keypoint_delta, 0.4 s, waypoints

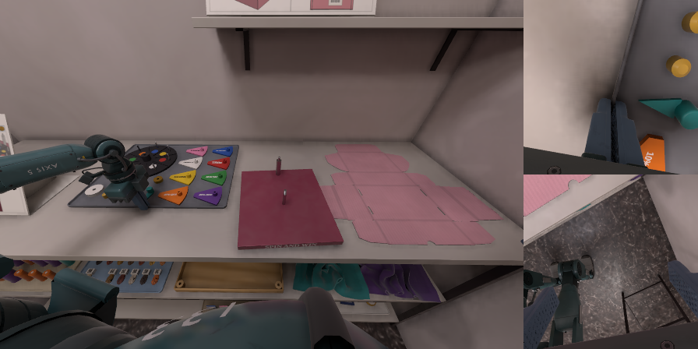R 471 248 118, 0 100 0, 96 0 -27, 110. L -376 434 365, 2 100 0, 1 0 100, 3. Base. Head 16 40. Camera 1300, 0 64 77, 100 0 0

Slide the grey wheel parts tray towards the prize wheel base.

R500500500 L500501488500500495500500504 B500500500
